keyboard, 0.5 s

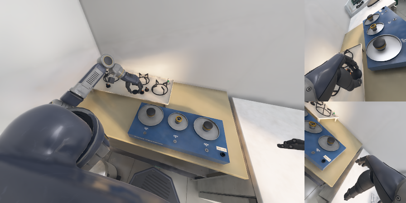R 466 385 54, 0 100 0, 14 0 99, 96, tips 15 -12 123, 21 106 124, 4 106 125, -13 107 122, -28 104 102. L -112 465 474, 3 100 1, -99 3 -12, 31, tips 15 -23 124, 23 -68 125, 6 -69 125, -10 -41 57, -21 -40 52. Base. Head 28 50. Camera 610, 0 77 64, 100 0 0

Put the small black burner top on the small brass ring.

L> d94 r1 s63 q3 x15 thumb -1 -1 0 ring 0 -2 -2 little -1 -1 0
